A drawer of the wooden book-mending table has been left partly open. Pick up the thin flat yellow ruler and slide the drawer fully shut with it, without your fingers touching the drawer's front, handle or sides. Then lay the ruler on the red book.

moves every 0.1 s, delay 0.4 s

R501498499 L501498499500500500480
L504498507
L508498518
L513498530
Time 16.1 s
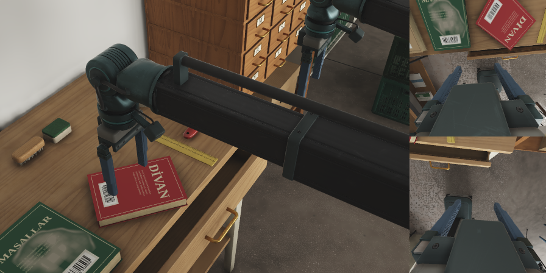C541 R563668485499600500554500584080e582606466 L464669410500600500554500584080e485606395

L517498539
L519498545
L520498546
L520498545
L519498545
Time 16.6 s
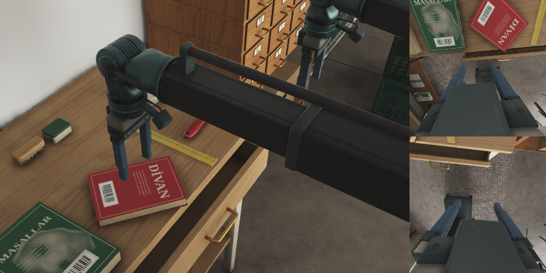C541 R563668485500600500554500584080e582606466 L468669419500600500554500584060e488606402

L519498545
R500498499 L519498545
L519498544
L519498544
L520498545
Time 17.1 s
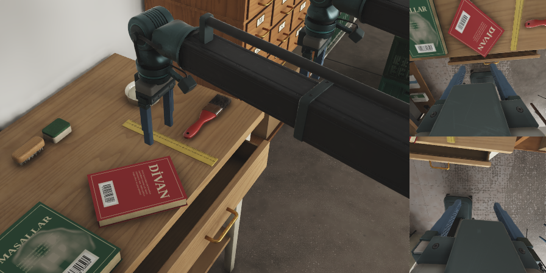C541 R563668485500600500554500584080e582606466 L477669445500600500554500584060e495606424

L519498545
L518498542
L516498537
L513498529
L509498520
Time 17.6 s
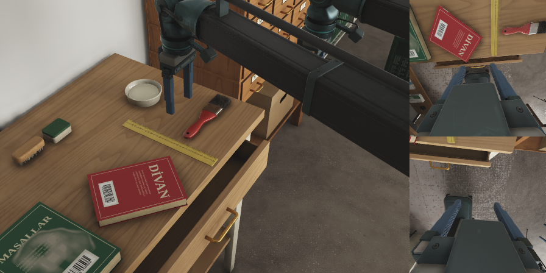C541 R563668485500600500554500584080e581606466 L488669470500600500554500584060e503606447

L506498511
hold
hold
L500498499
hold
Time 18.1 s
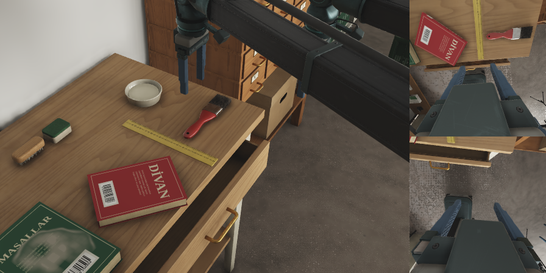C541 R563669485500600500554500584080e581606466 L494669487500600500554500584060e509606465

L501498500
R501498499 L504498502
L507498503
L505498502
hold
hold
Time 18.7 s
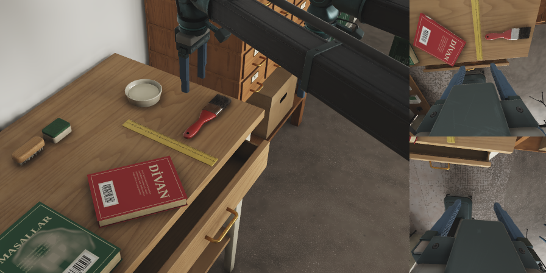C541 R563669485500600500554500584080e581606466 L495669488500600500554500584060e509606466

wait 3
R500501499 L501501499
R500506499e499508500 L501505499e500508501
R500511499e500513500 L501511499e500513501
R501516499e500518500 L500516499e500518500
R501520498e500521500 L500520499e500521500
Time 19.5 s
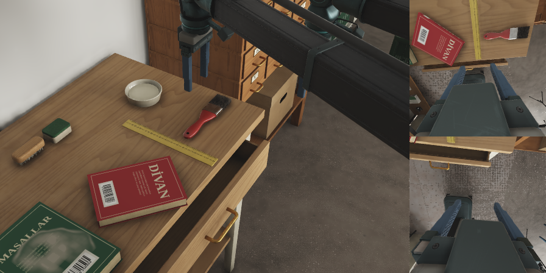C541 R563669485500600500554500584080e582606466 L496669489500600500554500584060e510606467

R501524498e500522500 L500524499e500522500
R500526499e499522500 L501526499e500522500
R500526499e499522501 L501526498e500522500
R500527499e499522500 L501527498e500522500
R501526499e500522500 L500526499e500522500
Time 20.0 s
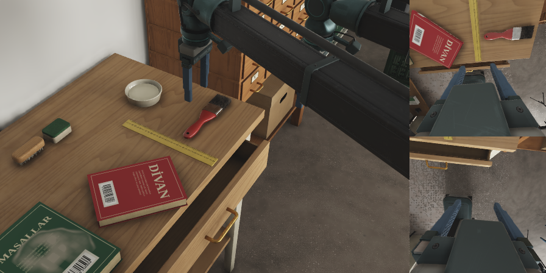C541 R563678485500600500554500584080e582613466 L496678489500600500554500584060e511613467

R501526499e500522500 L500526499e500522501
R500526499e500522500 L500526499e500522501
R500527499e499522500 L500527499e500522500
R500527499e500522500 L500527499e500522500
R501527499e500522500 L501526499e500522500
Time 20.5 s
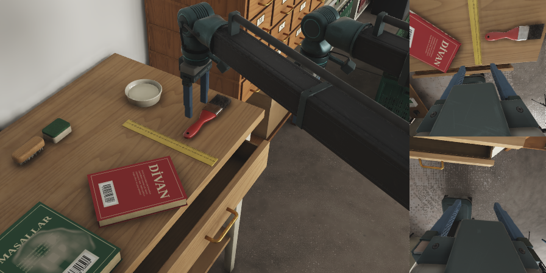C541 R563690485500600500554500584080e581626466 L496690489500600500554500584060e511626467

R501526498e500522500 L501526499e500522500
R501527498e500522500 L501527499e500522500
R500527499e499522500 L500527499e500522500
R500527499e499522501 L500527499e500522500
R500526499e499522500 L500526499e500522500
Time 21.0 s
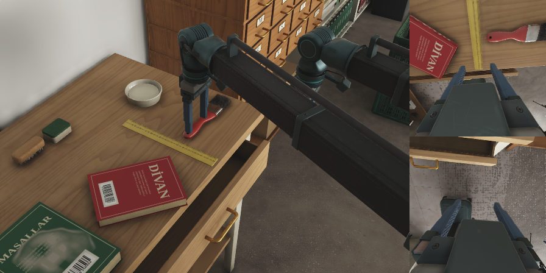C541 R563703485500600500554500584080e581638467 L496703489500600500554500584060e511638467

R500527499e499522500 L501527499e500522500
R500526499e500522500 L501526499e500522500
R501525499e500522500 L500524499e500522500
R501521499e500522500 L500521499e500522500
R500516499e500518500 L500515499e500518500
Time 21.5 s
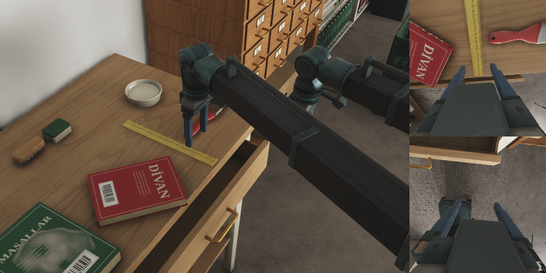C541 R563715485500600500554500584080e581651466 L496715489500600500554500584060e511651467

R500508499e499510500 L501507499e500510500
hold
hold
L500497499
hold
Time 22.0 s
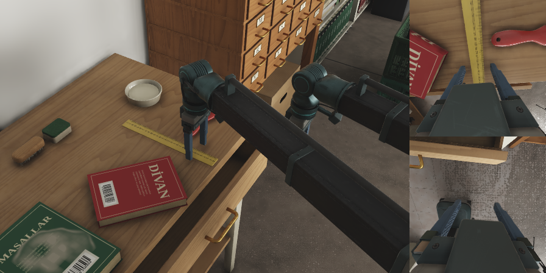C541 R563726485500600500554500584080e581663466 L496726489500600500554500584060e511663467

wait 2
L500499499
R500500499 L500500499
R500501499 L500501499
R501502499 L500502499
R501502499 L501502499
R501502499 L501501499
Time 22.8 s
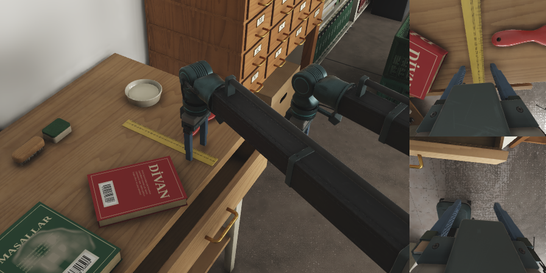C541 R563726485500600500554500584080e581663466 L496726489500600500554500584060e511663467

R500501499 L501500499
L500499499
hold
hold
hold
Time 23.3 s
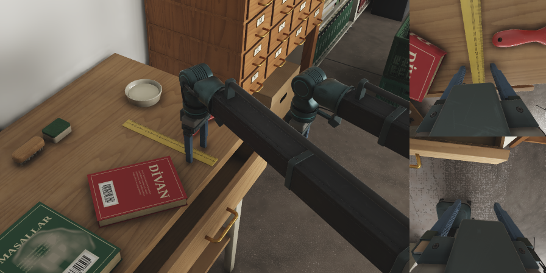C541 R563728485500600500554500584080e582665466 L496728489500600500554500584060e511665467

L501499499
R500499499
R500500499
L500499499
hold
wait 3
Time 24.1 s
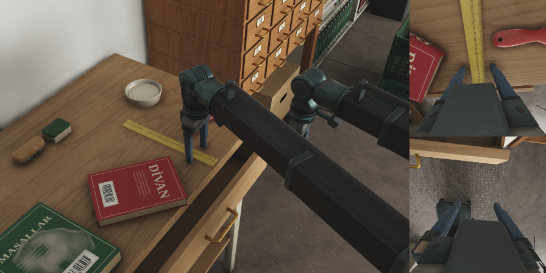C541 R563729485500600500554500584080e581666466 L496729489500600500554500584060e511666467

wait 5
R500497499 L500497499
hold
hold
L501498499
hold
hold
L500498499500500500460
L500498499500500500460
L500498499500500500460
hold
L501498499500500500460
L501498499500500500463
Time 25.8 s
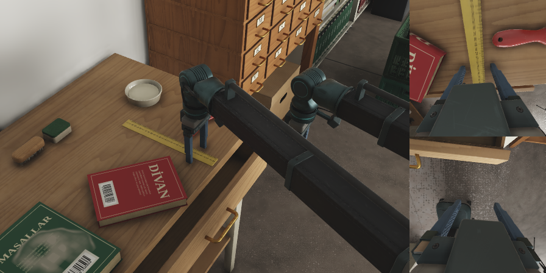C541 R563729485500600500554500584080e581666466 L496729489500600500554500584060e511666467

hold
hold
hold
hold
hold
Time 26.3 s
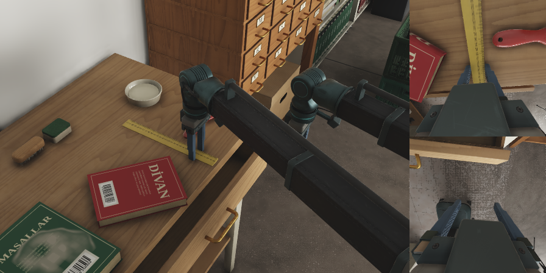C541 R563729485500600500554500584080e581666466 L496729489500600500554500584033e511666467

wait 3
R501495499 L500495499
R501488499e500490500 L500488499e499490500
R500480499e499483500 L500479499e500483500
R500475499e499478501 L501474499e500478500
R500474499e499477500 L501474499e500477500
R501479499e500481500 L500479499e500481500
R501488499e500490500 L500488499e500490500
hold
hold
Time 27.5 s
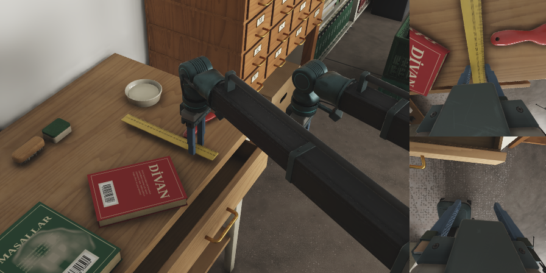C541 R563722485500600500554500584080e581659466 L496722489500600500554500584033e510659467

L509498489
L520498477
L529497466
L534497461
R500498499 L535498459
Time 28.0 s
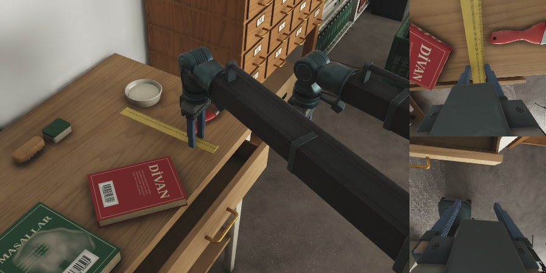C541 R563717485500600500554500584080e581654466 L496717489500600500554500584033e510654467

L535498458
L535498458
L536498458
L536498459
L536498458
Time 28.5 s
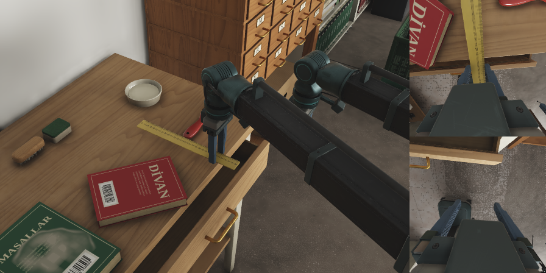C541 R563717485500600500554500584080e581654466 L512717472500600500554500584033e526654450

L535498458
L535498458
L536498459
L536498458
L535498458
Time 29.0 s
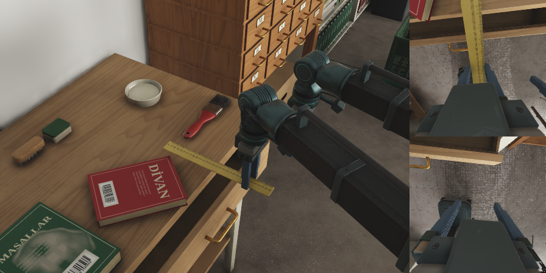C541 R563717485500600500554500584080e581654467 L531717450500600500554500584033e545654428

L535498459
L532498463
L528498468
L521499475
L515499483
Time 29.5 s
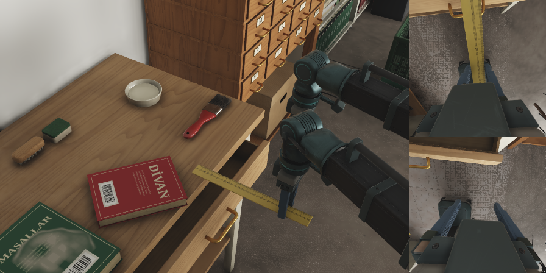C541 R563717485500600500554500584080e581654467 L550717427500600500554500584033e563654405

L508499491
hold
hold
hold
hold
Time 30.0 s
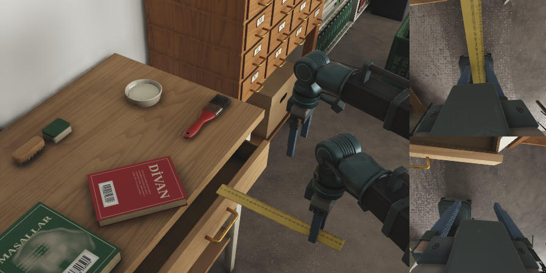C541 R563717485500600500554500584080e581654467 L564717412500600500554500584033e576654390

hold
R501500499 L500500499
R501506499e500507500 L500506499e500507499
R500514499e500515500 L501514499e501515499
R500521499e500520500 L501521499e501520499
R500526499e500522500 L500526499e501522499
R501527499e500522500 L500527499e500522499
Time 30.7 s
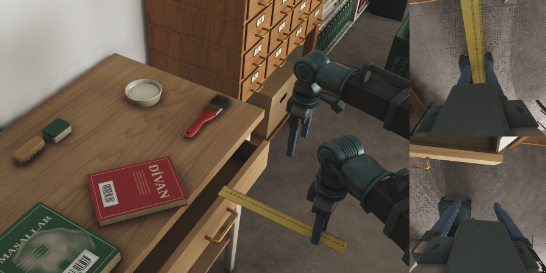C541 R563717485500600500554500584080e581654467 L564717412500600500554500584033e576654389

R501526499e500522500 L501527499e500522499
R501527499e500522500 L501527499e501522499
R500527499e500522500 L500527500e500522500
R500527499e500522500 L500527500e500522500
R500526499e500522500 L501526499e501522499
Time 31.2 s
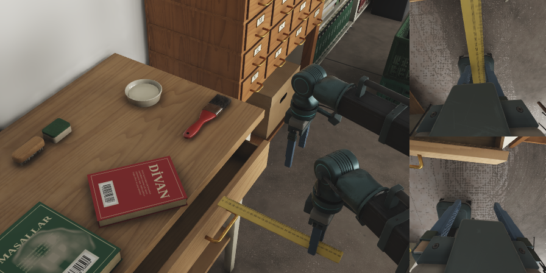C541 R563728485500600500554500584080e581665467 L564728412500600500554500584033e576665389

R501520499e500522500 L501521499e501522499
R501512500e500514500 L500512499e500514499
hold
hold
L501498499
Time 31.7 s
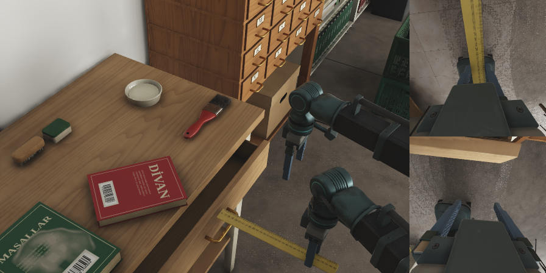C541 R563740484500600500554500584080e581677466 L564740412500600500554500584033e576677389

hold
hold
L498499501
L493499504
R500499499 L488499508
L484499510
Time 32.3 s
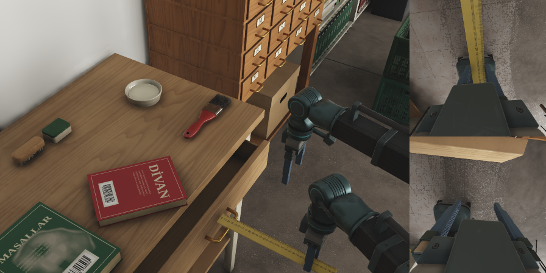C541 R563744485500600500554500584080e581681467 L564743412500600500554500584033e576681389

L480499512
R500499499 L478499514
L477499515
L477499514
L479499513
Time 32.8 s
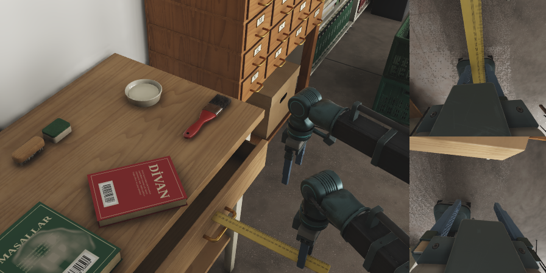C541 R563743485499600500554500584080e581681467 L560743415500600500554500584033e572681393

L481499512
L484499510
L487499508
L492499505
hold
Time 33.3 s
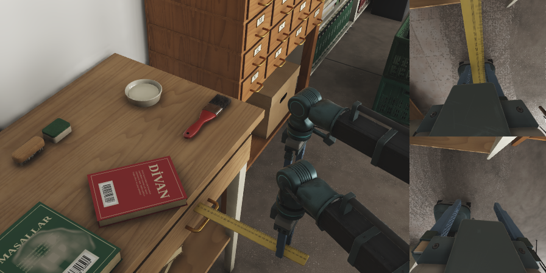C541 R563744485500600500554500584080e581681467 L548743422501600500554500584033e561681400

hold
hold
hold
L499499500
L498499500
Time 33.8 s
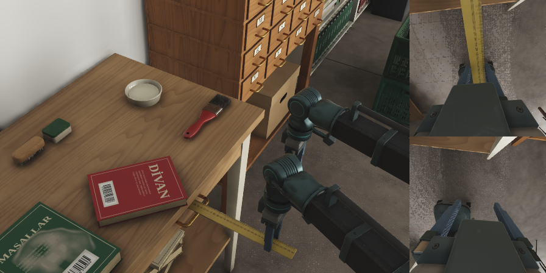C541 R563744485500600500554500584080e581681467 L543743426500600500554500584033e556681404

L498499501
L498499501
L498499501
L498499501
L498499501
L497499501
L497499501
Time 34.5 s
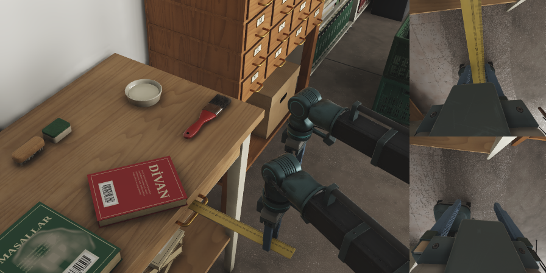C541 R563744485500600500554500584080e581681467 L542743426500600500554500584033e556681405

L498499501
L500499499
hold
hold
hold
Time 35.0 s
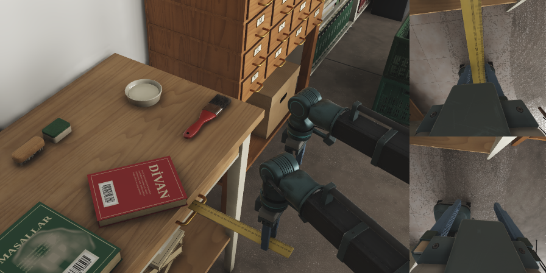C541 R563743485499600500554500584080e581681467 L541743427501600500554500584033e555681405

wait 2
L514499491
L526499483
L528498482
L521498486
L512499492
hold
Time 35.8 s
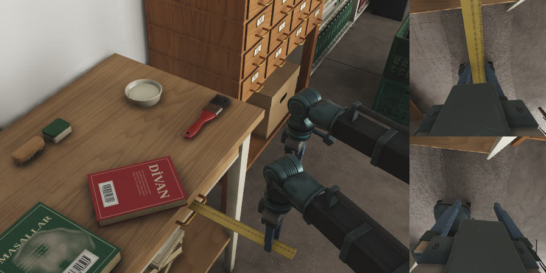C541 R563744485500600500554500584080e581681467 L545744424500600500554500584033e557681404

hold
hold
hold
hold
hold
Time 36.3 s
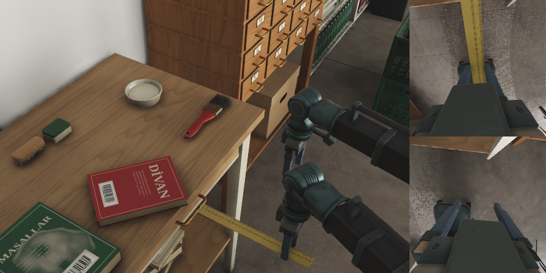C541 R563744485500600500554500584080e581681467 L552743420500600500554500584033e565681398

L501499498
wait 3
R500496499 L500497499
R500491499e500492500 L500491499e500492499
R501483499e500485500 L501483499e501485499
R501476499e500480500 L501476499e501480499
R501471499e500478500 L501471499e501478499
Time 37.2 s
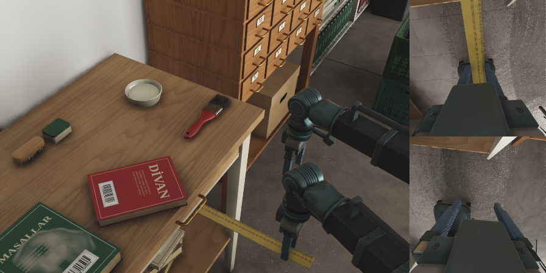C541 R563743485500600500554500584080e581681467 L552743419500600500554500584033e565681397

R500470499e500478500 L500470500e500478500
R500470499e500478500 L500471500e500478500
R500470499e500478500 L501470499e501478499
R501470499e500478500 L501470499e501478499
R501470499e500478500 L501471499e501478499
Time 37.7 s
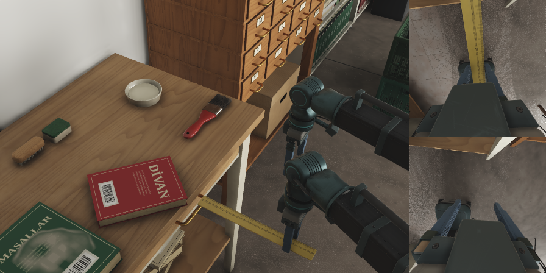C541 R563734484500600500554500584080e581672466 L552734419500600500554500584033e565672397

R501475500e500478500 L500475499e500478499
R501482500e500484500 L500482499e500484499
hold
R500499499 L501499499
hold
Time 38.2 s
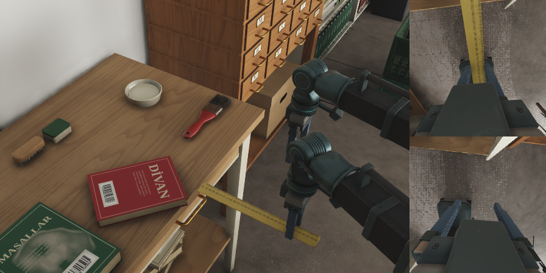C541 R563721484500600500554500584080e581660466 L552721419500600500554500584033e565660398

hold
hold
L488499503
L474499507
L461499512
L454499514
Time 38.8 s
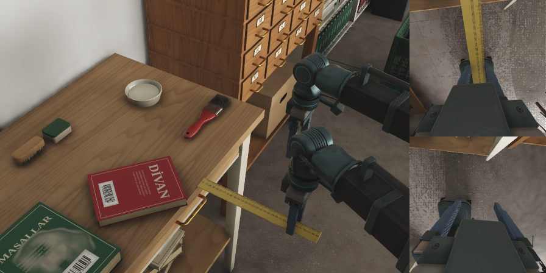C541 R563719485500600500554500584080e581656467 L552718419500600500554500584033e565656397

L451499515
L450499515
L450499514
L451499514
L451498515
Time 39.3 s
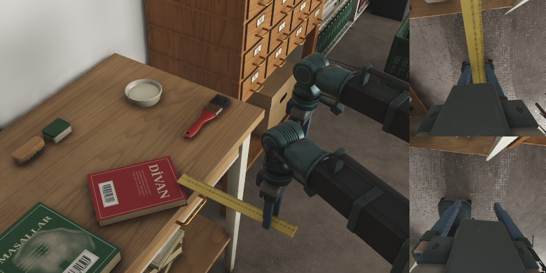C541 R563719485500600500554500584080e581656467 L536718424500600500554500584033e551656403

L450498515
L450498515
L451498514
L456498513
L462498511
